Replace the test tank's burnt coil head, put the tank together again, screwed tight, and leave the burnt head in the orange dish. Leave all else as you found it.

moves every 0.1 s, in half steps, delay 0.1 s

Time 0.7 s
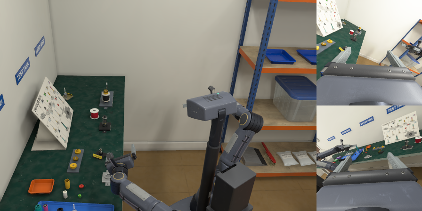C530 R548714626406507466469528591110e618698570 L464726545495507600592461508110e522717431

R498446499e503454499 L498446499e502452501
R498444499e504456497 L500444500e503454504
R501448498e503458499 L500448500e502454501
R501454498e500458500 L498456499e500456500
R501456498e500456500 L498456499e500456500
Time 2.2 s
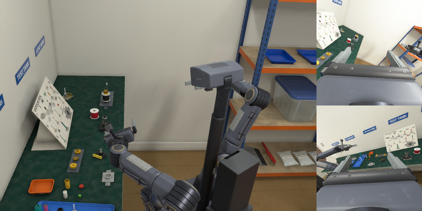C530 R548679626406507466469528591110e619665570 L464691545495507600592461508110e523683431

R501456498e500454500 L500456500e500456500
R501458498e500456500 L500458500e498456499
R498456499e500456500 L500456500e500456500
R500454500e500456500 L499456497e500456500
R500456500e500456500 L499456497e500456500
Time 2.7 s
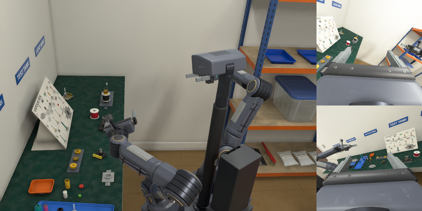C530 R548668626406507466469528591110e619653570 L464679545495507600592461508110e523672431

R500456500e500456500 L500456500e500456500
R498456499e500456500 L500456500e500456500
R501456498e500456500 L500456500e498456499
R501460498e498454499 L499460497e498456499
R501464498e496452500 L498466499e496456498
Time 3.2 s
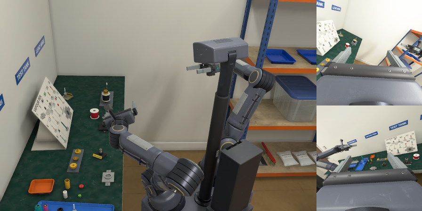C530 R548657626406507466469528591110e619642570 L464668545495507600592461508110e523661431

R498474499e496464503 L500476500e496468498
R498486499e499482502 L500486500e498484499
hold
hold
hold
hold
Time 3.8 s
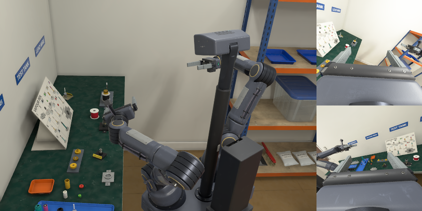C530 R548653625406507466469528591110e618635570 L464664545495507600592461508110e522654431

B501499501
B505495505
B511487511
B518479518
B525472523
B532465529
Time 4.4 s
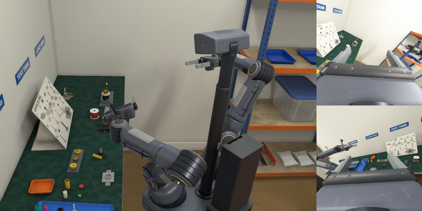C530 R546652630407507464467528590110e618635577 L464664547492507599591461510110e526654436

B537459535
B541455540
B545452543
B548449545
B549448545
